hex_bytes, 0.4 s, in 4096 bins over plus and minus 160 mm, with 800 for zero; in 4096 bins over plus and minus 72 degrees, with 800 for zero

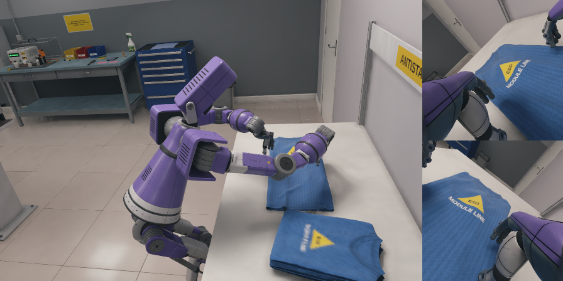R 435 878 1361, 0 100 0, 17 0 98, 63, tips 15 8 124, 21 85 125, 4 86 125, -13 85 122. L 203 844 1435, -1 100 0, -53 0 -85, 62, tips 15 -8 124, 21 -86 125, 4 -85 125, -13 -86 121. Base. Camera 939, -5 46 89, 99 11 0

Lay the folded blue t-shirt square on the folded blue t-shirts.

7FB7F786A8008008005838008008008008008008008008008008008009B786F8E18008066F158C800800800800800800800800800800800800800800800
